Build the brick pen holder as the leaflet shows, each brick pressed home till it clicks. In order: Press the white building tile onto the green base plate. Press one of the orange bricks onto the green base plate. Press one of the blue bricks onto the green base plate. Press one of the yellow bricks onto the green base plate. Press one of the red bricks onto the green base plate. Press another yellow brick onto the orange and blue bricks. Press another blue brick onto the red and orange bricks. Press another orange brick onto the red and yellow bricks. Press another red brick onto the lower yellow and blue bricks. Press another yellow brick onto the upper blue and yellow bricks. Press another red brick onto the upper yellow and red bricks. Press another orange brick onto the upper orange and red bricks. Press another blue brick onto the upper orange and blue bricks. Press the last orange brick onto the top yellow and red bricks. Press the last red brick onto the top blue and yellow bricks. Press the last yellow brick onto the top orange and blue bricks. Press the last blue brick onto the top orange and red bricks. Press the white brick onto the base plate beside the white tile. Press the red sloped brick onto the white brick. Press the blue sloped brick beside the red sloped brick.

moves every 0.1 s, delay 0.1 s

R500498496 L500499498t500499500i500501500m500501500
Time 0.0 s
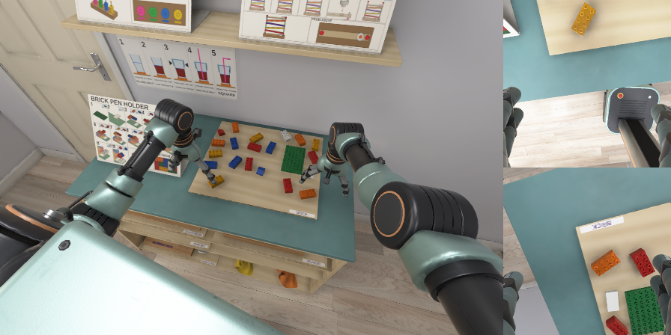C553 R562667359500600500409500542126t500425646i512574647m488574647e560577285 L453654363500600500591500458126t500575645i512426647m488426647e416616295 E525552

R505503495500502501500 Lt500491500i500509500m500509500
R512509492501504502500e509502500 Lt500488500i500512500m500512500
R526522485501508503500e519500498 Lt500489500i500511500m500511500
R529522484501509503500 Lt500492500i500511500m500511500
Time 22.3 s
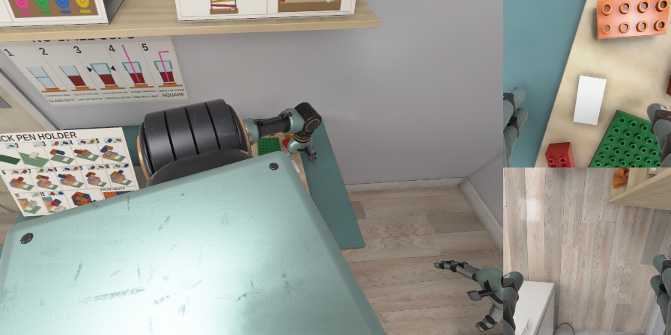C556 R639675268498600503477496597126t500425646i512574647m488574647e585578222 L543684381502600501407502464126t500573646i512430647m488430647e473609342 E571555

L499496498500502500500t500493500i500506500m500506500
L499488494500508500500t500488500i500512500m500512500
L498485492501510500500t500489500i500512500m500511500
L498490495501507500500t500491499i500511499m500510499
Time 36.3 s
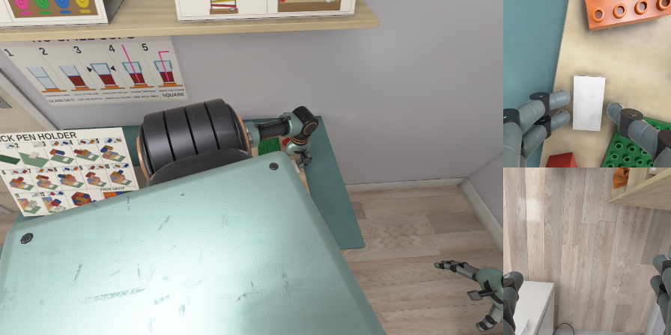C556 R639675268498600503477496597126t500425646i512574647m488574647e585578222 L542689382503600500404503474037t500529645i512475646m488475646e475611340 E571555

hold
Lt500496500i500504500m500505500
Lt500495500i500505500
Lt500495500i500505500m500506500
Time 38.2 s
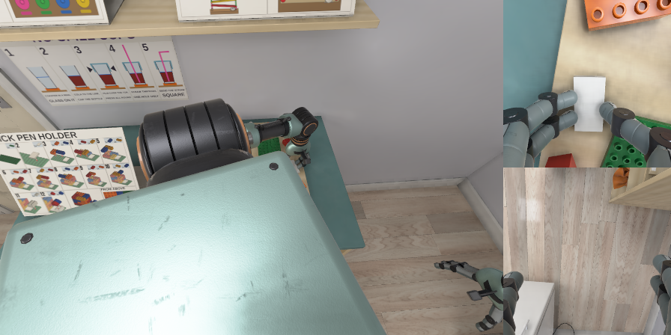C556 R639675268498600503477496597126t500425646i512574647m488574647e585578222 L542689382503600501404503474021t500521645i512482646m488483646e475611341 E571555

L501501489
L500502489i500502500
L499502491t500502501i500499500m500499500
Lt500508502i500493501m500493501
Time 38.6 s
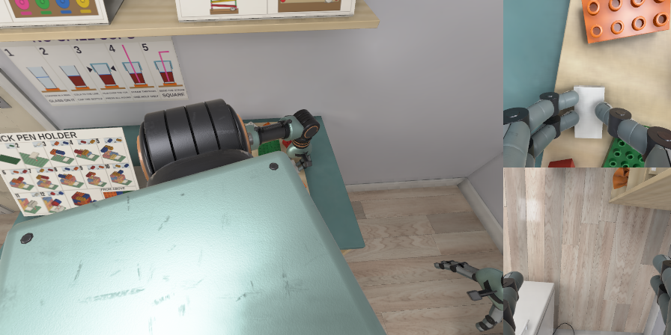C556 R639675268498600503477496597126t500425646i512574647m488574647e585578222 L543689379503600501404503474015t500516644i512484646m488485646e474612340 E571555

Lt500512502i500490501m500489501
Lt500513502i500490501m500488501
L499500499t500509501i500493500m500490500
Li500497500m500496500
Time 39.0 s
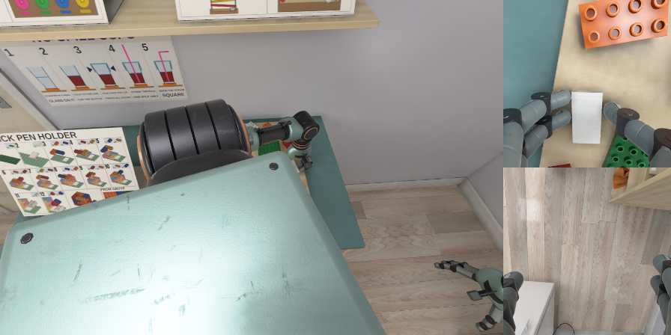C556 R639675268498600503477496597126t500425646i512574647m488574647e585578222 L543690378503600501404503474035t500526645i512474647m488474647e473612339 E571555

Lm500499500
Lm500501500
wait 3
L499498499
L499492499
L499485499t500499500
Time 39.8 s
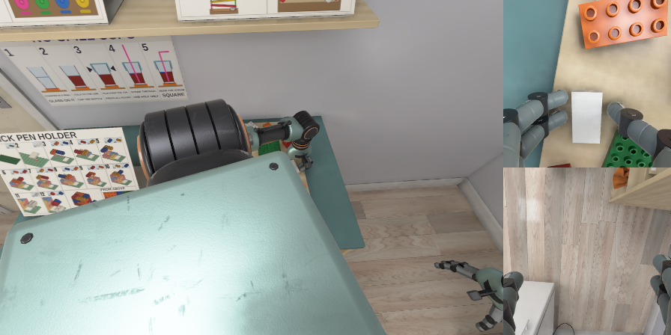C556 R639675268498600503477496597126t500425646i512574647m488574647e585578222 L543689378502600500404502474040t500530646i512473647m488472647e473612339 E571555

L500481499500500501500
L500481499500500502500
L500488499500500502500
hold
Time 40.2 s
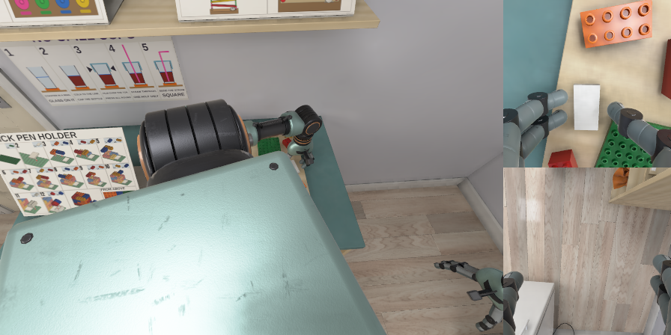C556 R639675268498600503477496597126t500425646i512574647m488574647e585578222 L543683378501600501404501474040t500529646i512473647m488472647e472610341 E571555

hold
hold
Lt500502501i500498501m500498501
Lt500513503i500487503m500487503
Lt500528504i500471503m500472503
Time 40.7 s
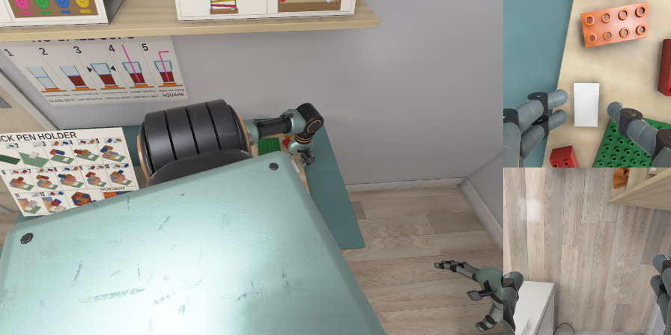C556 R639675268498600503477496597126t500425646i512574647m488574647e585578222 L543682378500600500404500474040t500529646i512472647m488472647e472610342 E571555

Lt500540500i500460500m500461500
Li500470498m500470498
Lt500517496i500480496m500480496
Lt500508497m500491497
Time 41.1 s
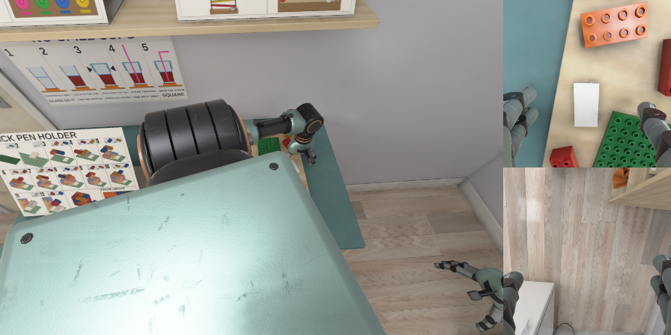C556 R639675268498600503477496597126t500425646i512574647m488574647e585578222 L543682378500600500404500474114t500567649i512435649m488435649e472610342 E571555

hold
hold
hold
L498501506500498499500t500491500i500508500m500508500
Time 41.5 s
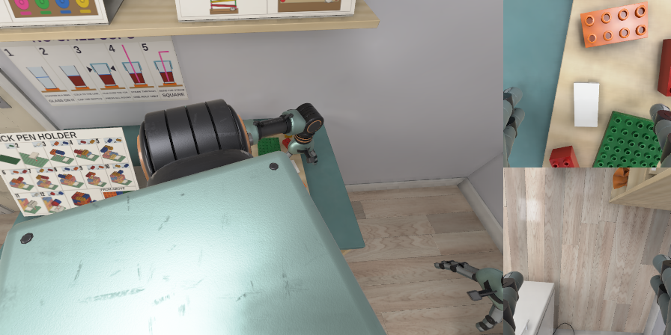C556 R639675268498600503477496597126t500425646i512574647m488574647e585578222 L543682378500600500404500474126t500574646i512427647m488427647e472610342 E571555

L496503512501496497500t500488500i500512500m500512500
L497502509t500489500i500511500m500512500
Lt500492499i500511499m500511499
L500499499500500500500t500494500i500511500m500511500
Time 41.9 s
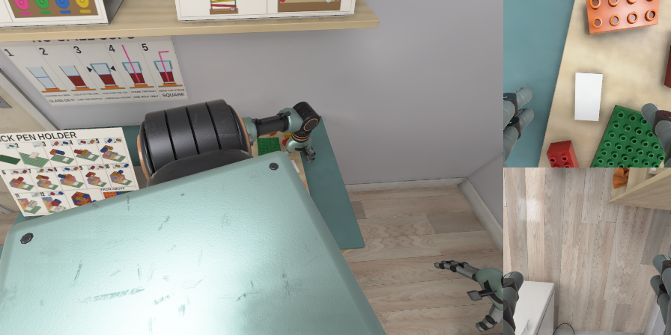C556 R639675268498600503477496597126t500425646i512574647m488574647e585578222 L542684381502600501405503470108t500564646i512438647m488438647e472608343 E571555

Lt500494500i500511500m500512500
Lt500494500i500512500m500512499
Lt500493500i500512496m500512495
Lt500492499i500512491m500512489
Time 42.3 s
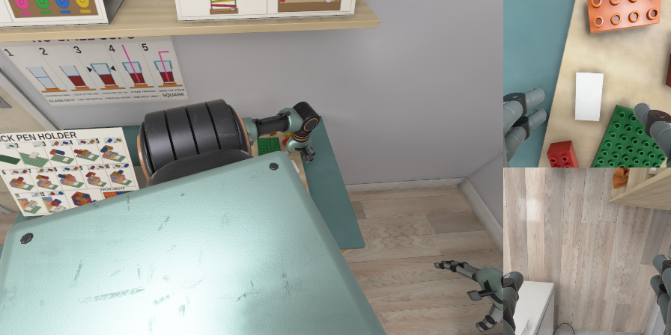C556 R639675268498600503477496597126t500425646i512574647m488574647e585578222 L542684381502600501405503470088t500556646i512451647m488452646e472609343 E571555

Lt500491500i500513485m500513486
Lt500491497i500511488m500511489
Lt500491493i500504493m500504494
Lt500491489i500503497m500503498
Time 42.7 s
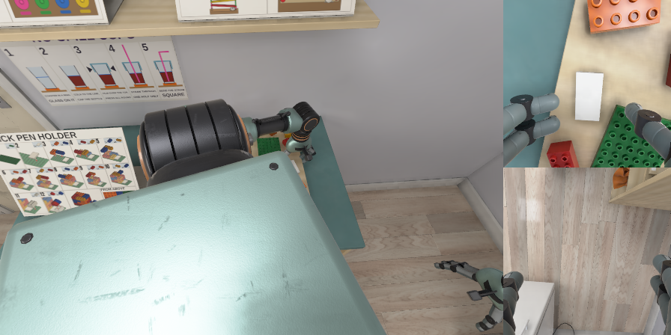C556 R639675268498600503477496597126t500425646i512574647m488574647e585578222 L542684381502600501405503470060t500546645i512468633m488469633e472609343 E571555

Lt500488487i500502499
Lt500490492i500501499
Lt500498502i500503499m500503499
Lt500507505i500501500m500501500
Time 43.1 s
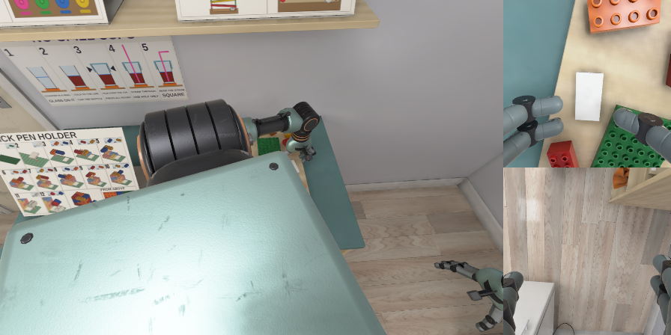C556 R639675268498600503477496597126t500425646i512574647m488574647e585578222 L542684381502600501405503470044t500532631i512471631m488471631e472609343 E571555

Lt500502499
Lt500496494
hold
L499509499t500500499
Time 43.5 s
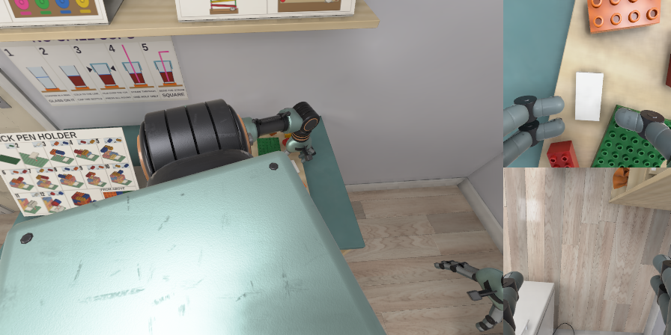C556 R639675268498600503477496597126t500425646i512574647m488574647e585578222 L542684381502600501405503470044t500533632i512472630m488472631e472609343 E571555

L499523499t500499499
L499525499t500498500
L500516499
L500507499
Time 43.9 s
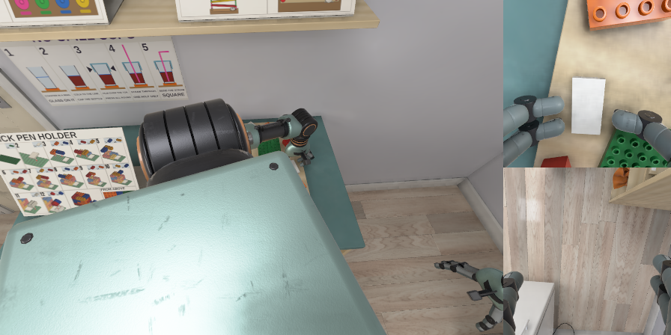C556 R639675268498600503477496597126t500425646i512574647m488574647e585578222 L542691382502600501405502470042t500531630i512472630m488472631e475612340 E571555

hold
hold
Lt500499500i500502500m500502500
Lt500495500i500505500m500505500
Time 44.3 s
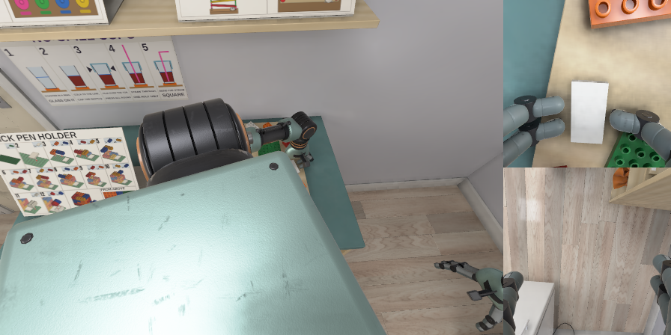C556 R639675268498600503477496597126t500425646i512574647m488574647e585578222 L542693382502600501405503470040t500529630i512472630m488472631e476613339 E571555

Lm500505500
Li500505500m500505500
Lt500497500i500505500m500505500
Li500505500m500505500
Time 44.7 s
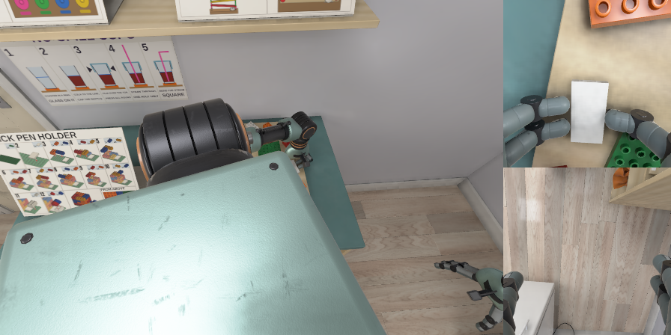C556 R639675268498600503477496597126t500425646i512574647m488574647e585578222 L542693382502600501405503470030t500524630i512477630m488478631e476613339 E571555

Lt500497499i500505500m500505500
Lt500501499i500501500m500501499
Lt500499498i500501499m500502498
Li500501499
Lt500497499i500503499m500503499
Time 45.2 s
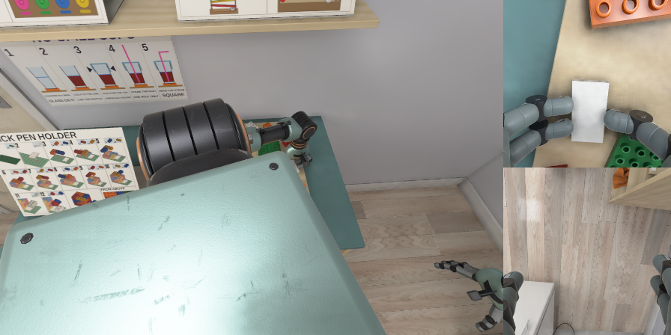C556 R639675268498600503477496597126t500425646i512574647m488574647e585578222 L542693382502600501405503470026t500523629i512480630m488481630e476613339 E571555

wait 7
L499496499
L499492499
L500486499
L499483500500499500500t500495498i500503499m500504499
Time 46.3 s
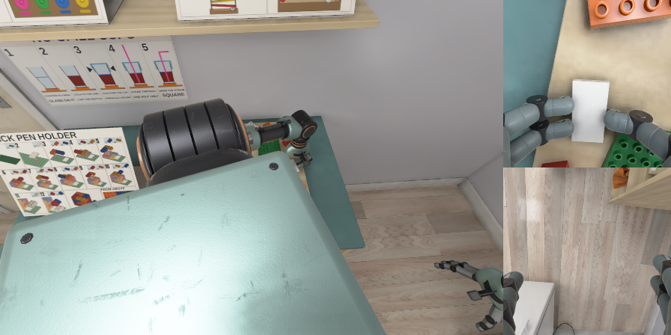C556 R639675268498600503477496597126t500425646i512574647m488574647e585578222 L542691382502600501405502470025t500523629i512481630m488481630e475612339 E571555

L495483504500493500500
L489485510500484500500t500494498i500504499m500505499
L481488520500469500500
L474492529500457500500
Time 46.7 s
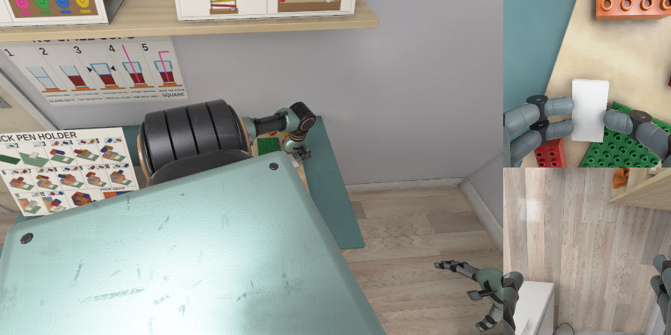C556 R639675268498600503477496597126t500425646i512574647m488574647e585578222 L539685385502600501411502454025t500523629i512481631m488481631e472608343 E571555

L470496533500452499500
L470498533500452499500
L471500533501452500500
L473502530501454500500
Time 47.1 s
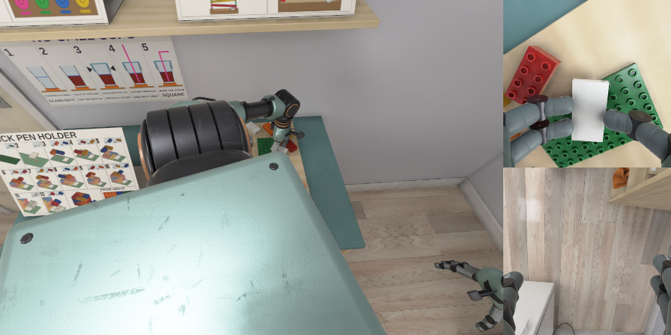C556 R639675268498600503477496597126t500425646i512574647m488574647e585578222 L527684399501600502462502408025t500523630i512481631m488481631e468600349 E571555

L480505521500466500500
L487506513500479500500
L493507505501491500500
L497506501501497500500i500505498m500506497
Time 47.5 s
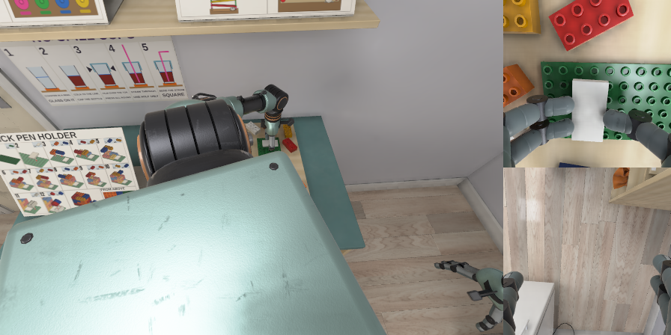C556 R639675268498600503477496597126t500425646i512574647m488574647e585578222 L519687408500600502505502400025t500523630i512481631m488481631e469599351 E571555

hold
L500500498
hold
hold
L499501499500500501500
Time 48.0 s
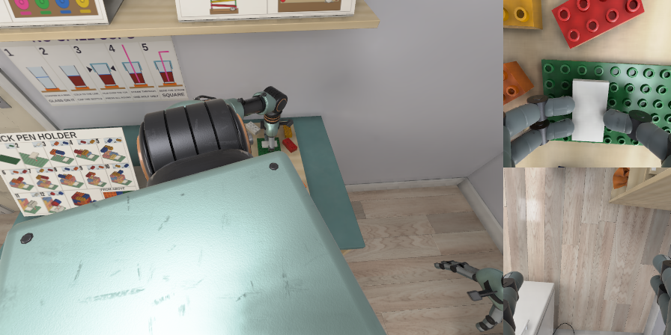C556 R639675268498600503477496597126t500425646i512574647m488574647e585578222 L519689408500600503506503400025t500523630i512481631m488481631e471600350 E571555

L498503499
L499503499
L499502499
L499503499
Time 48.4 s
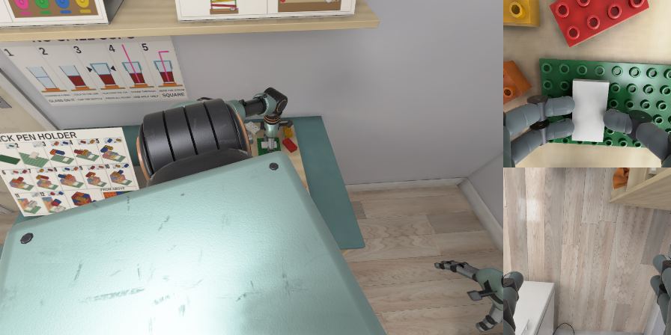C556 R639675268498600503477496597126t500425646i512574647m488574647e585578222 L519690408499600502506502400025t500523630i512481631m488481631e472601350 E571555

L499504499
L499504498
hold
hold
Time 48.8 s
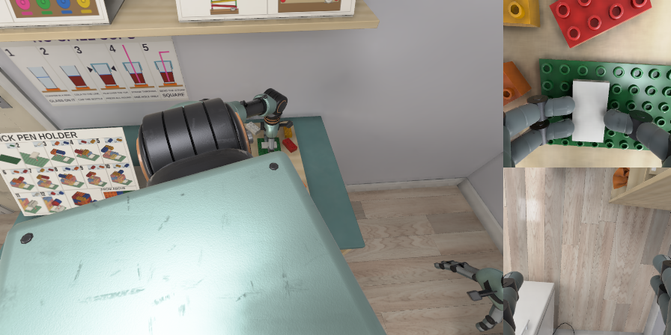C556 R639675268498600503477496597126t500425646i512574647m488574647e585578223 L519691409499600503506503400025t500523629i512481630m488481630e473602350 E571555

L499501498t500497499i500502500m500503499
L499499498t500499500i500500501m500500501
Lt500502500i500498500m500498500
L499498498t500503500i500497500m500497500
